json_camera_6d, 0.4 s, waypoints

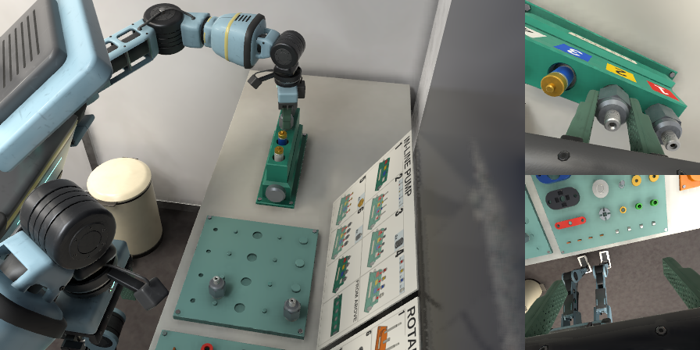R -192 199 669, 1 73 69, -17 68 -71, 110. L 62 -146 1387, 1 72 69, -1 -69 72, 33. Base. Camera 982, -1 -72 -69
{"right": {"position": [-0.192, 0.199, 0.669], "rotation": [0.986, 0.108, -0.129, -0.168, 0.679, -0.715], "gripper": 0.110}, "left": {"position": [0.062, -0.146, 1.387], "rotation": [-1.000, 0.015, -0.003, -0.012, -0.689, 0.725], "gripper": 0.033}, "base": [0.000, 0.000, 0.000]}

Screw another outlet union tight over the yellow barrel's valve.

{"right": {"position": [-0.192, 0.199, 0.669], "rotation": [0.986, 0.108, -0.129, -0.168, 0.679, -0.715], "gripper": 0.110}, "left": {"position": [0.063, -0.146, 1.386], "rotation": [-1.000, 0.007, -0.007, -0.010, -0.689, 0.724], "gripper": 0.046}, "base": [0.000, 0.000, 0.000]}
